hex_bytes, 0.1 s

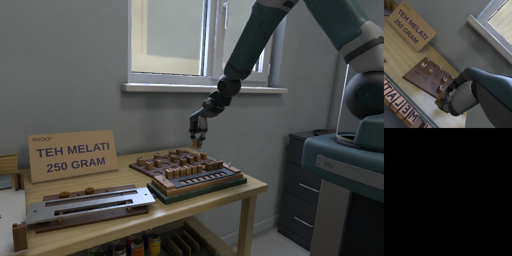R 31 226 889, -3 100 -2, -63 0 78, 8, tips 16 30 124, 16 62 125, 6 45 63. Base. Camera 365, 1 20 98, 100 -5 0

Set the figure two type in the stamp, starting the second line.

7906F78547EA80D84CFFF800800800800800800800800800800800800
